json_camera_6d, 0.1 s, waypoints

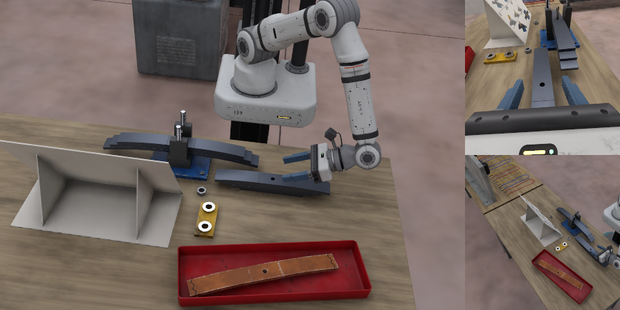R 155 39 1424, -93 19 31, 11 -66 75, 66. Base. Camera 1059, 6 -74 -67
{"arm": {"position": [0.155, 0.039, 1.424], "rotation": [-0.342, -0.731, -0.591, 0.113, -0.656, 0.746], "gripper": 0.066}, "base": [0.000, 0.000, 0.000]}

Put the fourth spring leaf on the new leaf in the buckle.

{"arm": {"position": [0.164, 0.044, 1.422], "rotation": [-0.337, -0.733, -0.591, 0.113, -0.654, 0.748], "gripper": 0.066}, "base": [0.001, 0.000, 0.001]}
